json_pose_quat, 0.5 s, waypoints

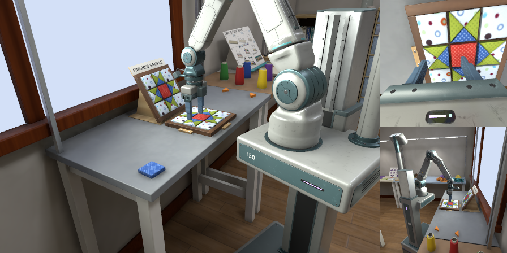R 118 -393 894, 1 0 -100, -96 -29 -1, 70. Base. Camera 760 398 1300, -56 -72 -41, -78 63 -4
{"arm": {"position": [0.118, -0.393, 0.894], "rotation": [0.001, -0.803, 0.596, -0.003], "gripper": 0.070}, "base": [0.000, 0.000, 0.000]}

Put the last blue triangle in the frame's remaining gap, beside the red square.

{"arm": {"position": [0.080, -0.390, 1.013], "rotation": [0.006, -0.803, 0.596, -0.002], "gripper": 0.110}}
